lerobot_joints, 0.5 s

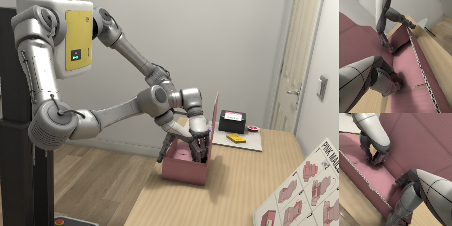R joints 33 46 -57 120 21 -77 57, 574 -172 53, -2 -9 -100, 97 24 -4, 104, tips 9 -10 133, 25 112 135, 7 113 135, -10 117 130. L joints 42 29 -60 98 38 -49 0, 629 -15 20, 22 -2 -97, -37 92 -10, 0, tips 18 -45 133, 24 -59 136, 7 -58 135, -11 -57 131. Torso joints 811. Base. Camera 753 -1254 559, -19 94 -30, 97 23 9
{"right_j1.pos": 33.1, "right_j2.pos": 45.9, "right_j3.pos": -57.1, "right_j4.pos": 119.7, "right_j5.pos": 21.0, "right_j6.pos": -77.2, "right_j7.pos": 56.7, "right_grip.pos": 100, "right_thumb_x.pos": 8.8, "right_thumb_y.pos": -9.6, "right_thumb_z.pos": 133.1, "right_index_x.pos": 24.8, "right_index_y.pos": 112.3, "right_index_z.pos": 134.5, "right_middle_x.pos": 6.9, "right_middle_y.pos": 112.6, "right_middle_z.pos": 135.0, "right_ring_x.pos": -10.0, "right_ring_y.pos": 117.5, "right_ring_z.pos": 129.8, "left_j1.pos": 41.8, "left_j2.pos": 28.6, "left_j3.pos": -60.4, "left_j4.pos": 98.3, "left_j5.pos": 38.3, "left_j6.pos": -49.2, "left_j7.pos": 0.5, "left_grip.pos": 0, "left_thumb_x.pos": 17.8, "left_thumb_y.pos": -45.2, "left_thumb_z.pos": 132.7, "left_index_x.pos": 24.1, "left_index_y.pos": -58.6, "left_index_z.pos": 135.8, "left_middle_x.pos": 6.7, "left_middle_y.pos": -58.0, "left_middle_z.pos": 134.7, "left_ring_x.pos": -11.1, "left_ring_y.pos": -57.2, "left_ring_z.pos": 131.3, "t1.pos": 811.2, "forward.pos": 0.0, "left.pos": 0.0, "turn_left.pos": 0.0}

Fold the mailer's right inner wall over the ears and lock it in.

{"right_j1.pos": 33.7, "right_j2.pos": 45.6, "right_j3.pos": -57.2, "right_j4.pos": 118.9, "right_j5.pos": 22.4, "right_j6.pos": -78.3, "right_j7.pos": 56.6, "right_grip.pos": 100, "right_thumb_x.pos": 8.7, "right_thumb_y.pos": -9.4, "right_thumb_z.pos": 133.0, "right_index_x.pos": 25.2, "right_index_y.pos": 112.4, "right_index_z.pos": 134.5, "right_middle_x.pos": 6.9, "right_middle_y.pos": 112.8, "right_middle_z.pos": 134.9, "right_ring_x.pos": -13.1, "right_ring_y.pos": 108.8, "right_ring_z.pos": 132.6, "left_j1.pos": 41.4, "left_j2.pos": 28.3, "left_j3.pos": -60.9, "left_j4.pos": 96.9, "left_j5.pos": 38.3, "left_j6.pos": -48.8, "left_j7.pos": 0.0, "left_grip.pos": 0, "left_thumb_x.pos": 19.8, "left_thumb_y.pos": -66.2, "left_thumb_z.pos": 123.7, "left_index_x.pos": 22.6, "left_index_y.pos": -43.8, "left_index_z.pos": 129.3, "left_middle_x.pos": 5.6, "left_middle_y.pos": -51.3, "left_middle_z.pos": 131.3, "left_ring_x.pos": -11.0, "left_ring_y.pos": -54.1, "left_ring_z.pos": 130.2, "t1.pos": 810.1, "forward.pos": -0.1, "left.pos": 0.0, "turn_left.pos": 0.0}
